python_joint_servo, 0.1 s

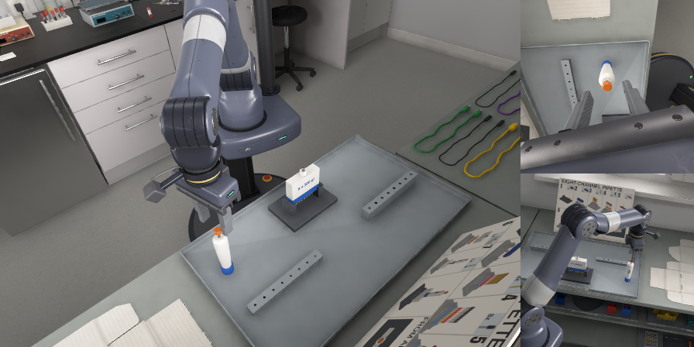R joints 25 43 58 0 79 -145, 558 -237 170, -1 0 -100, -87 -49 1, 47. Torso joints 429. Base. Camera 990 -292 669, -69 25 -68, 41 91 -8
arm.servo_j([0.443, 0.756, 1.014, -0.005, 1.375, -2.522])
arm.gripper.move(0.047)
torso.move(0.429)
base.move(0.000, 0.000, 0.000)

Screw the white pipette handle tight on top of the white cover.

arm.servo_j([0.443, 0.776, 1.048, -0.005, 1.321, -2.523])
